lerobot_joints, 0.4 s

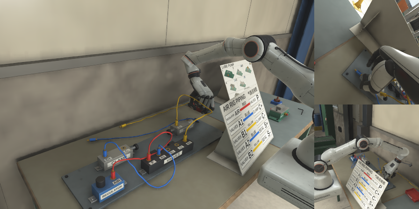R joints 10 60 55 -42 122 117, 655 -103 83, 7 21 -98, -99 -12 -10, 17, tips 24 39 155, 24 94 157, 9 61 105, -14 57 94, -30 56 84. Torso joints 578. Base. Camera 2 839 627, 66 -63 -42, -67 -74 5
{"j1.pos": 9.6, "j2.pos": 59.7, "j3.pos": 55.0, "j4.pos": -41.8, "j5.pos": 122.0, "j6.pos": 117.1, "grip.pos": 12, "thumb_x.pos": 24.2, "thumb_y.pos": 39.5, "thumb_z.pos": 154.8, "index_x.pos": 24.5, "index_y.pos": 93.9, "index_z.pos": 156.8, "middle_x.pos": 8.5, "middle_y.pos": 61.3, "middle_z.pos": 105.0, "ring_x.pos": -14.3, "ring_y.pos": 57.4, "ring_z.pos": 93.6, "little_x.pos": -30.1, "little_y.pos": 55.8, "little_z.pos": 84.5, "t1.pos": 578.5, "forward.pos": 0.0, "left.pos": 0.0, "turn_left.pos": 0.0}

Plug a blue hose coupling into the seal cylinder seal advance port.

{"j1.pos": 7.2, "j2.pos": 65.2, "j3.pos": 47.7, "j4.pos": -49.3, "j5.pos": 130.1, "j6.pos": 129.9, "grip.pos": 12, "thumb_x.pos": 24.2, "thumb_y.pos": 39.5, "thumb_z.pos": 154.8, "index_x.pos": 24.5, "index_y.pos": 93.6, "index_z.pos": 156.8, "middle_x.pos": 8.5, "middle_y.pos": 61.4, "middle_z.pos": 105.2, "ring_x.pos": -14.4, "ring_y.pos": 57.3, "ring_z.pos": 93.6, "little_x.pos": -29.6, "little_y.pos": 55.9, "little_z.pos": 84.6, "t1.pos": 578.4, "forward.pos": 0.0, "left.pos": -0.1, "turn_left.pos": 0.0}
